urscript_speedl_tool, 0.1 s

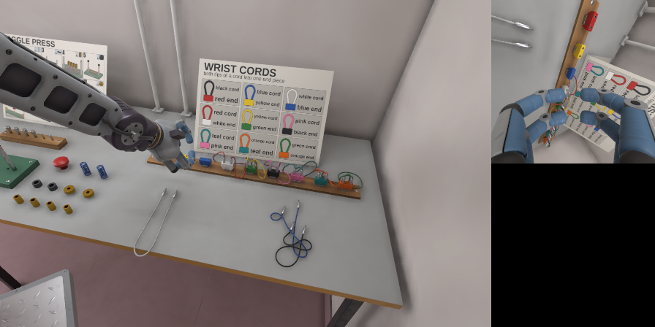R -141 476 572, 31 73 61, -21 -57 79, 19, tips 19 -18 131, 18 17 130, -18 17 131, -18 -17 130. Camera 622, 2 67 74, 100 -3 0

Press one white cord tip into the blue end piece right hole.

speedl(in_tool([0.016, -0.014, -0.004, 0.33, 0.26, -0.18]), a=5)
rq_move(217)
set_thumb([0.000, 0.000, 0.000])
set_index([0.000, 0.000, 0.000])
set_middle([0.000, 0.000, 0.000])
set_ring([0.000, 0.000, 0.000])
